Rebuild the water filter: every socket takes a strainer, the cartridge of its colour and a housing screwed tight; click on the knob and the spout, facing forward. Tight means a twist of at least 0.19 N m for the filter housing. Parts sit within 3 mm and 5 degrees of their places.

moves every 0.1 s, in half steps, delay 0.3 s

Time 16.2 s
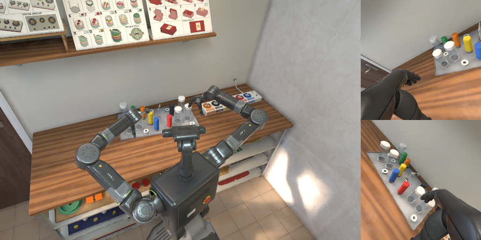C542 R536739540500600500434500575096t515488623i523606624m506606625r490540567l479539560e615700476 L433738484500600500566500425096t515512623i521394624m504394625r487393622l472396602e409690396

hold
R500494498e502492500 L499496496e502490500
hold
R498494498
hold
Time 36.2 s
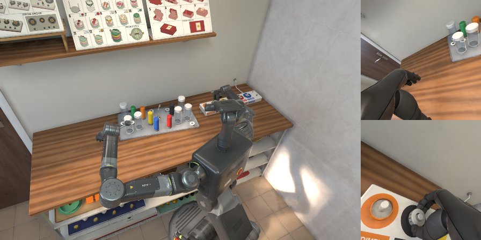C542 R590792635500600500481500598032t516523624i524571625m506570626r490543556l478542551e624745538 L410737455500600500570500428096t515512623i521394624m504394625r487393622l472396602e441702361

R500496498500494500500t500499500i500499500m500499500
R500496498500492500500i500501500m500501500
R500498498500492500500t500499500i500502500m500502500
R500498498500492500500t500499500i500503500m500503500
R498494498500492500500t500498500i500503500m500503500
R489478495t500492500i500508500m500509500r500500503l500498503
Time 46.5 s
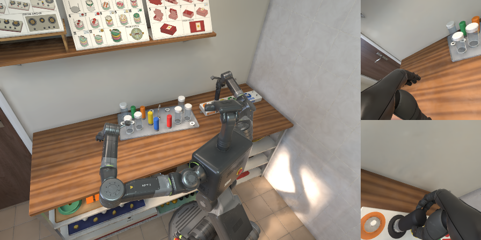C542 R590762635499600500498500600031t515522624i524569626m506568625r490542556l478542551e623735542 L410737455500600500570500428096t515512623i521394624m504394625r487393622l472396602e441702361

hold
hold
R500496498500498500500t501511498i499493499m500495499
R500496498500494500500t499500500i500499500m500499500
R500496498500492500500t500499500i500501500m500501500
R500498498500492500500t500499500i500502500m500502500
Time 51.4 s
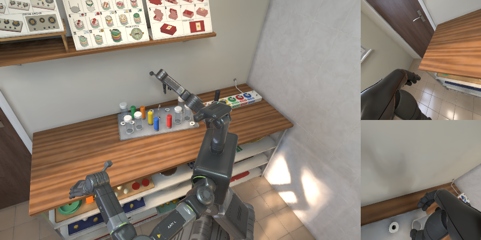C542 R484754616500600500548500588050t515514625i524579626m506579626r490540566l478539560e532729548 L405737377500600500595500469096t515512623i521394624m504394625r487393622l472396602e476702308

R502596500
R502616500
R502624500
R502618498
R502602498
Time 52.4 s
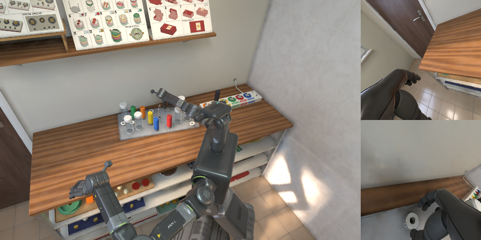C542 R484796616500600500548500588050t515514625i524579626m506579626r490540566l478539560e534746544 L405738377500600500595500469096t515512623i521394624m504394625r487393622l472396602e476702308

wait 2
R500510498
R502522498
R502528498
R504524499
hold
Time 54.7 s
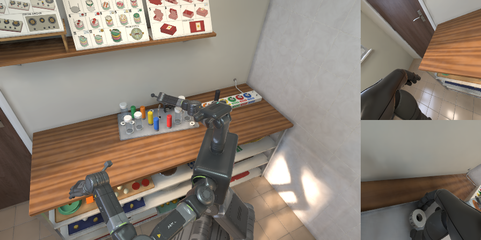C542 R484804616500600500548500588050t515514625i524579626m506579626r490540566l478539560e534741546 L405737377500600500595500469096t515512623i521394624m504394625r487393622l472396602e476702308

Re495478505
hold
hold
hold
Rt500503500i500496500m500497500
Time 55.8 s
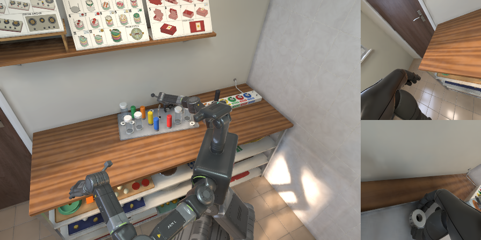C542 R484804616500600500548500588040t515519625i524573626m506574626r490540566l478539560e534735547 L405737377500600500595500469096t515512623i521394624m504394625r487393622l472396602e476702308

Rt501508498i499495498m500497498r500500499l501500499
Rt502516497i499493498m500495498r500500497l501500497
Rt502517497i499492498m500494498
R502492498m500494498r500500497l501500497
R502474498i498491498m500493498r500500497l501501497
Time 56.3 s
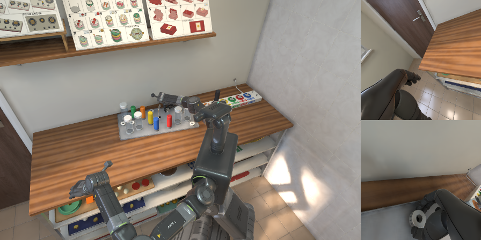C542 R484804616500600500548500588034t515520624i524568626m506569625r490540566l479539559e534735547 L405738377500600500595500469096t515512623i521394624m504394625r487393622l472396602e476702308

R502448498r500500497e516470512
R506416499t501516497i498490498r500500497l500500498e525456518
R514390501t501517496r500501497l500500498e534448520
R524372501m500493498l500500498e545446520
R536364502t502518496i499490497m500492498r500501498l500501498
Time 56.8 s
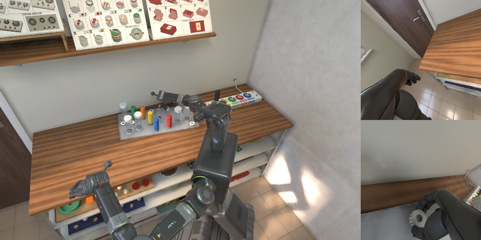C542 R484798616500600500548500588033t515521624i524568626m506569625r490540561l479540554e535733549 L405737377500600500595500469096t515512623i521394624m504394625r487393622l472396602e476702308

R552366504r500501498
R569374505l500501499
R593402507
R615430510r499502499l500501499
R633464512
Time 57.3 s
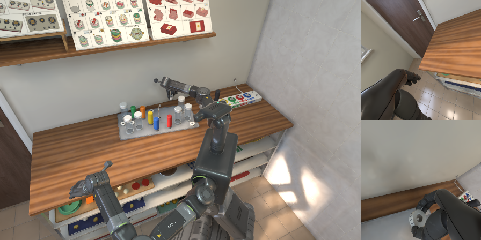C542 R493767617500600500548500588032t515522624i524568626m506569625r490541557l479541552e548720554 L405737377500600500595500469096t515512623i521394624m504394625r487393622l472396602e476702308

R641490513
R641516513
R635532512
R631544511
R629550511e595506468
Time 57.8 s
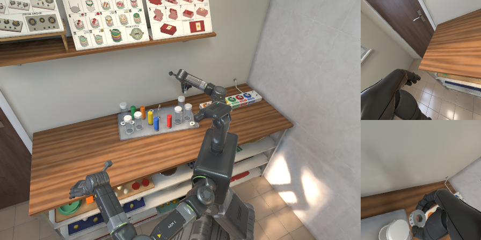C542 R523756621500600500548500588032t515522624i524568626m506569625r490543556l478542551e573717555 L405737377500600500595500469096t515512623i521394624m504394625r487393622l472396602e476702308

R631554511e590508465
R623556511e576508464
R605560509e558504470
R583566506
R551558503
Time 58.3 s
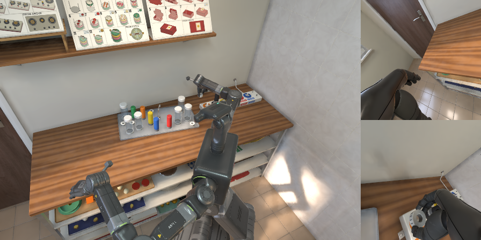C542 R552767624500600500548500588032t515522624i524568626m506569625r490543556l478542551e599719548 L405737377500600500595500469096t515512623i521394624m504394625r487393622l472396602e476703308

R524544501
R506524499
hold
hold
hold
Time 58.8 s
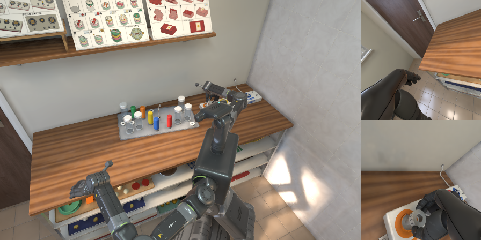C542 R571782626500600500548500588032t515522624i524568626m506569625r490543556l478542551e608719543 L405737377500600500595500469096t515512623i521394624m504394625r487393622l472396602e476702308

hold
hold
hold
R496498499
R494498499
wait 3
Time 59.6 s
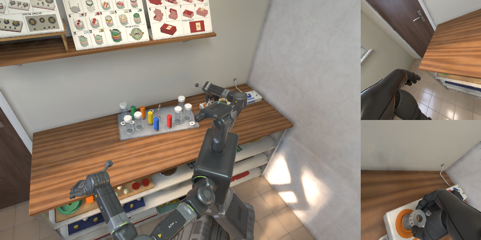C542 R571783626500600500548500588032t515522624i524568626m506569625r490543556l478542551e608719543 L405737377500600500595500469096t515512623i521394624m504394625r487393622l472396602e476702308

R500506498
R500516500
R500526500
R498530500
R498534498
R498532498
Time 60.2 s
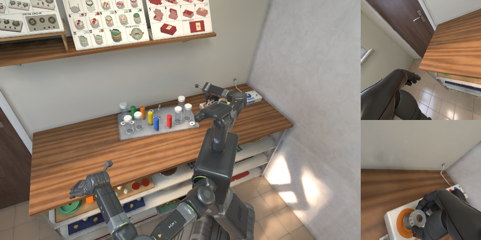C542 R571784626500600500548500588032t515522624i524568626m506569625r490543556l478542551e607719543 L405737377500600500595500469096t515512623i521394624m504394625r487393622l472396602e476702308

R498520498
hold
R498498500
hold
hold
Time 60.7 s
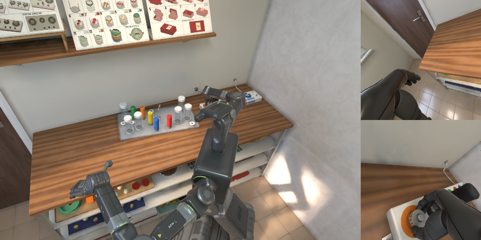C542 R571792626500600500548500588032t515522624i524568626m506569625r490543556l478542551e605719545 L405737377500600500595500469096t515512623i521394624m504394625r487393622l472396602e476702308

R498498498500496500500t501509498i499495499m500496499
R498498498500494500500t500501500i500499500m500499500
R498498498500492500500t500499500i500501500m500501500
R498498500500494500500t500499500i500502500m500502500
R498498500500492500500t500499500i500503500m500503500
R498494500500492500500t500498500i500503500m500503500
R495472497t500493500i500509500m500509500r500500503l500499503
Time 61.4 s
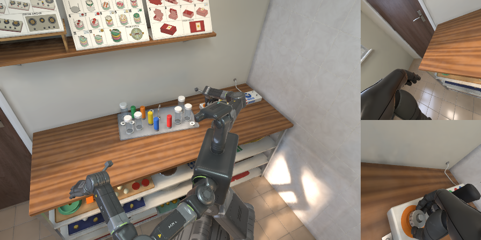C542 R571792626500600500545500589035t514519625i525569626m506569625r490543556l478542551e606719544 L405737377500600500595500469096t515512623i521394624m504394625r487393622l472396602e476702308

R483448494500496500500i499509500r500499504
R456428488500492500500t501496500r500498507l501498506e505504497
R425420479500484500500l500499504
R394422472500478500500r500501503l500500503
R374428467500474500500t500501500r500500502l500500502
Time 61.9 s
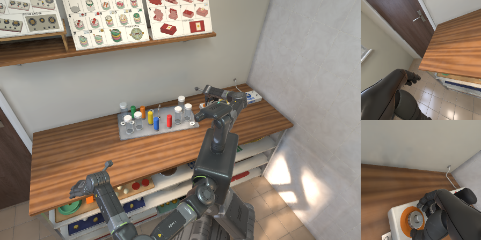C542 R570788626500600500541500591050t514514625i524578626m506578626r490542558l478541553e608719543 L405737377500600500595500469096t515512623i521394624m504394625r487393622l472396602e476702308

R368436466500474500500r500500502
R367438464500474500500r500499502
R367440464500472500500l501500501
R365446463500472500500
R363462463500472500500
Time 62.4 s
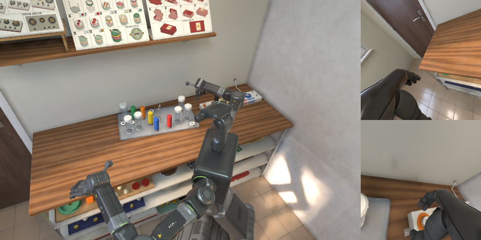C542 R545770619499600500524500597052t515513625i524580626m506580625r490541565l478540558e602719546 L405737377500600500595500469096t515512623i521394624m504394625r487393622l472396602e476702308

R355478461500472500500
R355496461500470500500
R357506461500470500500e403494519
R357512461500470500500e399490512
R355512461500470500500e392496504
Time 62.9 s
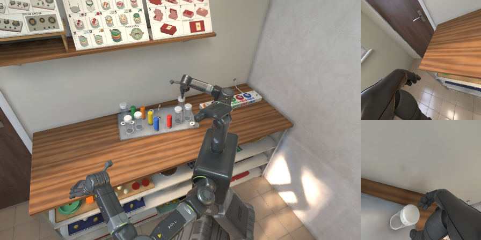C542 R515760611500600500502500600052t515513625i524580626m506580625r490541566l479539559e583718553 L405737377500600500595500469096t515512623i521394624m504394625r487393622l472396602e476702308

R359514462500470500500e392500498
R357518460500470502500
R357516461502472502500
R361516462502472502500
R371518465502474502500
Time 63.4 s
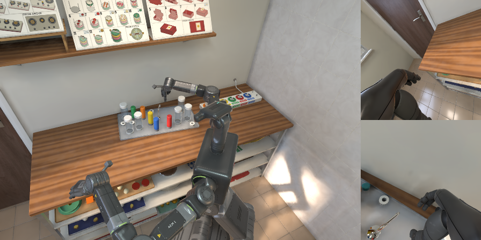C542 R475763600501600499474501597052t515514625i524580626m506580625r490541566l479540559e558717555 L405737377500600500595500469096t515512623i521394624m504394625r487393622l472396602e476702308

R390524469502476500500
R419526476502482500500
R450524487502490502500
R479514495502496502500
hold
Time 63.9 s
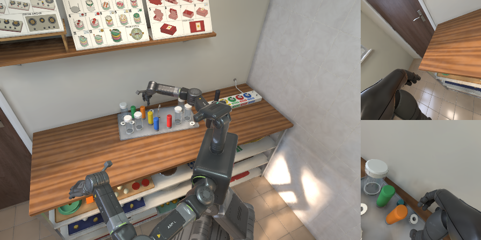C542 R445767592501600499454501589052t515514625i524580626m506580625r490541566l479540559e530719548 L405738377500600500595500469096t515512623i521394624m504394625r487393622l472396602e476702308

hold
hold
hold
hold
hold
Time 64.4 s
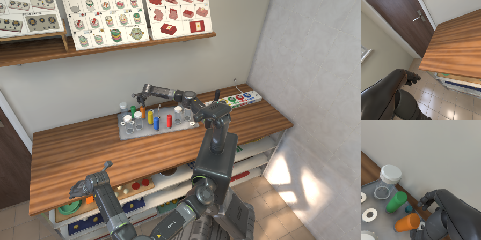C542 R435771589500600500448500586052t515514625i524580626m506580625r490541566l479540559e524721544 L405737377500600500595500469096t515512623i521394624m504394625r487393622l472396602e476702308

R506498501
hold
hold
hold
R502510498
R502522498e498502500
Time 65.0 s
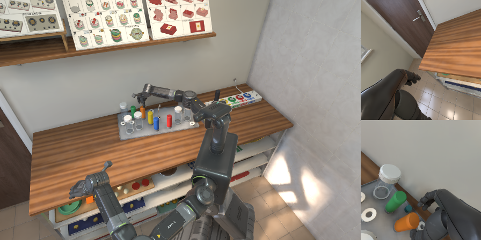C542 R436772590500600500448500586052t515514625i524580626m506580625r490541566l479540559e524721545 L405737377500600500595500469096t515512623i521394624m504394625r487393622l472396602e476702308

R502530498
R504528501
R504526499
R504524499
hold
R502504500
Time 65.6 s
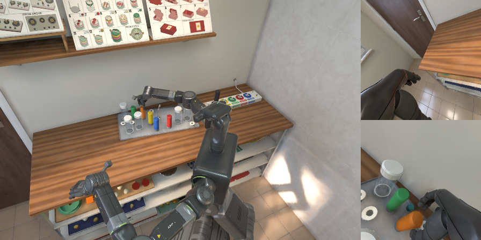C542 R436777590500600500448500586052t515514625i524580626m506580625r490541566l479540559e524723545 L405738377500600500595500469096t515512623i521394624m504394625r487393622l472396602e476702308

hold
hold
R500498498
Rt500505500i500495500m500495500
hold
Rt500505500i500495500m500495500
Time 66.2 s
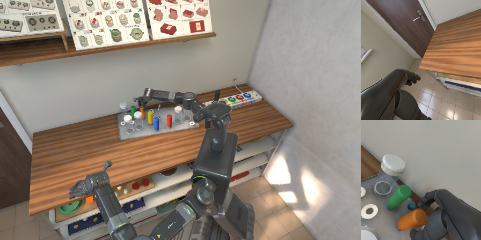C542 R436780590500600500448500586052t515514625i524580626m506580625r490541566l479540559e524724544 L405737377500600500595500469096t515512623i521394624m504394625r487393622l472396602e476702308

Rt500504500i500494500m500495500
Rt500504500i500494500m500495500
Rt500504500i500494500m500495500
Rt500505500i500493500m501495500
Rt500500499i500498500m501494500
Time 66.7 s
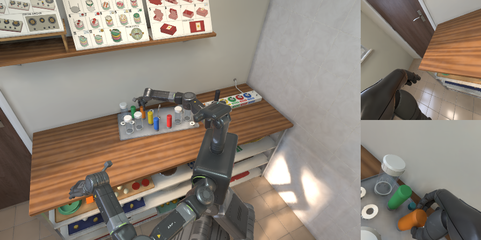C542 R436780590500600500448500586038t515520625i524573626m506573625r490541566l479540559e524724544 L405738377500600500595500469096t515512623i521394624m504394625r487393622l472396602e476702308

Rt500508498i499495498m500497498
Rt501518496i499492497m499494497r500500497l500500498
Rt502522495i499491497m499494497
R502496498m500493498r500500497l501500497
R504482499i499490497m500492497r500500497
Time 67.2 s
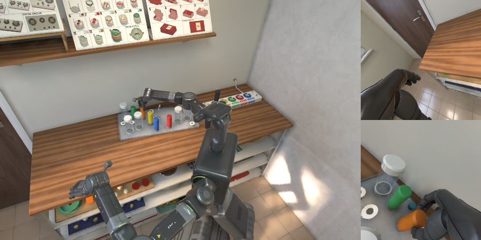C542 R436781590500600500448500586033t515520624i524568625m506568625r490541566l479540559e524724544 L405738377500600500595500469096t515512623i521394624m504394625r487393622l472396602e476702308

R506460499l501501498
R518430504t502520495i498489498m500491497r500500497l500500498
R539406509t503521495l500500498
R562390514t503522494i498488497r500501497l500500498
R584388519l500501498
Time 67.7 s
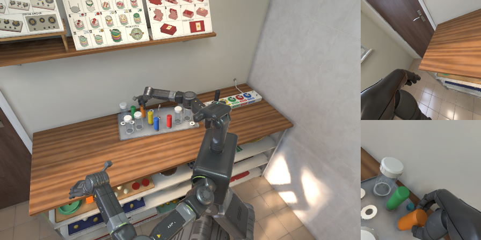C542 R436776590500600500448500586032t515522624i524569625m506568625r490540561l479540555e525723545 L405738377500600500595500469096t515512623i521394624m504394625r487393622l472396602e476702308

R599392524r500501498l500501498e588462528
R609400527498500500500e591466525
R617418528r500501498l500501499e596480520
R628440531e601494515
R636456535
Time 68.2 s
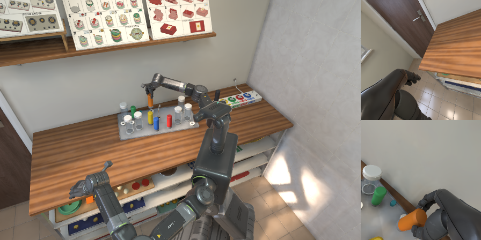C542 R455751595500600500448499586032t515522624i524569626m506569625r490541557l478541552e541714552 L405737377500600500595500469096t515512623i521394624m504394625r487393622l472396602e476702308

R642464536
R642470534
R640472534
R640478534
R642486534
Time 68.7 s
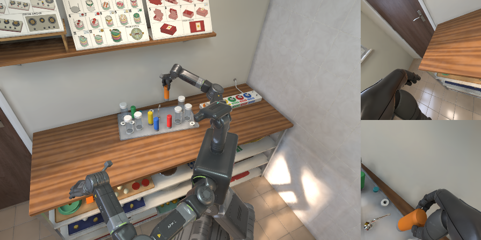C542 R487738604500600500448500586032t515522624i524569626m506569625r490542556l478542551e567713555 L405737377500600500595500469096t515512623i521394624m504394625r487393622l472396602e476702308

R640498534
R640512534e582526471
R636528533e579528469
R634542532e572532465 Le500502498
R632550532
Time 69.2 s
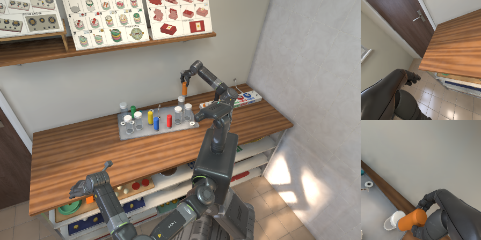C542 R522735613500600500448500586032t515522624i524569626m506569625r490542556l478542551e591718551 L405737377500600500595500469096t515512623i521394624m504394625r487393622l472396602e476702308

R630554533
R620556529
R609554527
R583548521
R554542514
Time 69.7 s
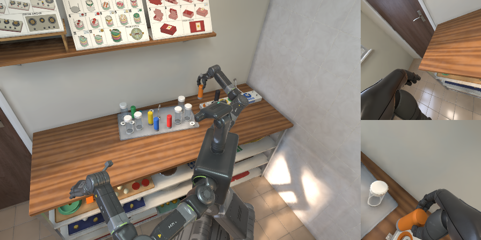C542 R555747622500600499448500586032t515522624i524569626m506569625r490542556l478542551e608724543 L405737377500600500595500469096t515512623i521394624m504394625r487393622l472396602e476703308

R527528506
R508514500
hold
hold
R498496500
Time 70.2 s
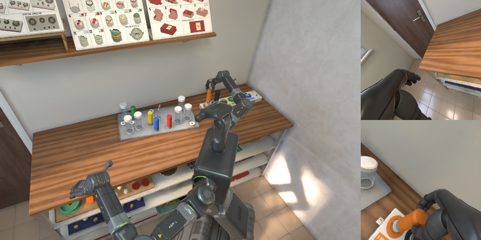C542 R571758626500600499448501585032t515522624i524569626m506569625r490542556l478542551e615727538 L405737377500600500595500469096t515512623i521394624m504394625r487393622l472396602e476703308

R498496500
hold
R495506497e498510502
R493514496
R492520498
R494520499
R496522499
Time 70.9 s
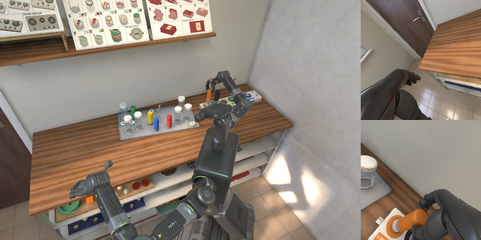C542 R571759626500600499448500586032t515522624i524569626m506569625r490542556l478542551e615728538 L405737377500600500595500469096t515512623i521394624m504394625r487393622l472396602e476703308

R498520498
R498512498
hold
hold
hold
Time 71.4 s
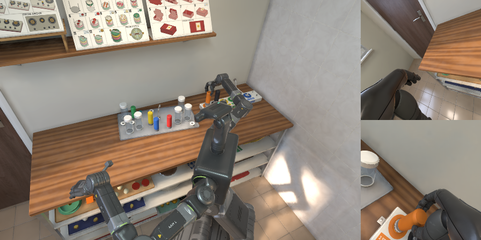C542 R570765626500600499448501586032t515522624i524569626m506569625r490542556l478542551e615730537 L405737377500600500595500469096t515512623i521394624m504394625r487393622l472396602e476703308

hold
hold
R494496499
Rt504522495m499490497r499501500
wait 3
R497498497500496500500t501511498i499494499m500496499
